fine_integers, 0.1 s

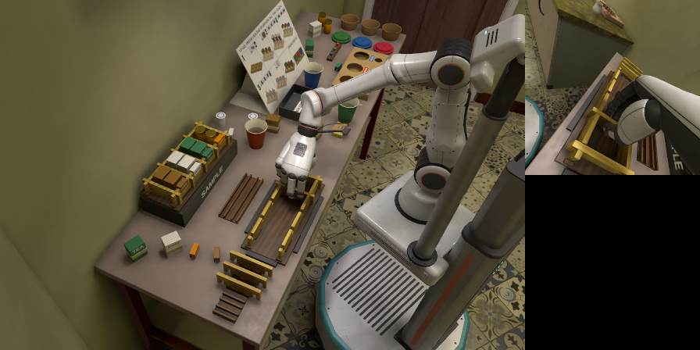R 338 297 56, -1 4 -100, -44 90 4, 9, tips 22 50 176, 34 81 177, 10 80 177, -14 61 80, -31 59 72. Base. Camera -296 1007 1188, 50 -44 -75, -64 -77 1
33824,29743,5551,7023,-30582,-699,899,2163,5032,17553,3357,8088,17711,956,8032,17668,-1395,6062,7960,-3096,5912,7222,0,0,0

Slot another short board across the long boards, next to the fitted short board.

33842,29804,6178,7019,-30585,-709,804,2169,5069,17545,3349,8066,17710,945,8004,17673,-1436,6037,7907,-3036,5907,7216,6,-12,0
